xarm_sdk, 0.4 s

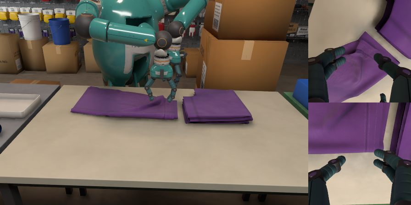R 536 -158 102, 1 0 -100, 57 82 1, 57, tips 0 -37 145, 12 37 147, -12 37 147. L 430 -22 113, 0 -4 -100, 100 -3 0, 57, tips 0 38 145, 12 -36 146, -12 -36 146. Base. Camera 1245 -699 533, -72 52 -46, 57 82 3
right.set_servo_cartesian([535.5, -158.4, 101.9, 179.6, 0.2, 145.4])
right.set_gripper_position(385)
right.move_thumb(0.0, -37.5, 145.3)
right.move_index(11.5, 36.9, 146.6)
right.move_middle(-11.5, 36.6, 146.8)
left.set_servo_cartesian([429.6, -22.4, 113.2, 179.7, 2.3, 88.4])
left.set_gripper_position(384)
left.move_thumb(0.0, 37.6, 145.3)
left.move_index(11.5, -36.4, 146.1)
left.move_middle(-11.5, -36.4, 146.0)
base.move(0.0, 0.0, 0.0)

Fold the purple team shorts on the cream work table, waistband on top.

right.set_servo_cartesian([542.4, -146.5, 98.1, 179.6, 0.3, 145.2])
right.set_gripper_position(389)
right.move_thumb(0.0, -37.8, 145.3)
right.move_index(11.5, 37.3, 146.9)
right.move_middle(-11.5, 36.7, 147.0)
left.set_servo_cartesian([429.9, -25.1, 104.5, 179.9, 3.0, 105.9])
left.set_gripper_position(388)
left.move_thumb(0.0, 37.9, 145.4)
left.move_index(11.5, -36.8, 146.2)
left.move_middle(-11.5, -36.7, 146.0)
